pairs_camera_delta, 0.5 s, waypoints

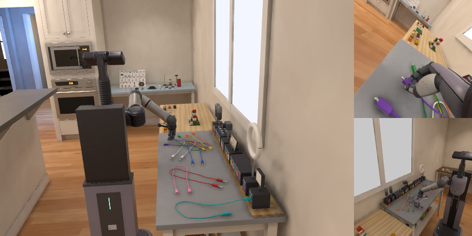R -53 151 2078, -14 93 33, 22 -30 93, 8, tips 14 30 104, 15 51 105, 3 50 104, -10 44 101. Base. Camera 1582, -4 -96 -29

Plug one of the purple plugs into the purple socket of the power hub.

position x=+2 y=-46 z=-34 rotation rx=-0.2 ry=-6.6 rz=-0.4 grip=-8 thumb thumb_x=+2 thumb_y=+26 thumb_z=-13 index index_x=+1 index_y=-17 index_z=-7 middle middle_x=+1 middle_y=-7 middle_z=-3 ring ring_x=+0 ring_y=-2 ring_z=-1 | base forward=+0 left=+0 turn_left=+0.0
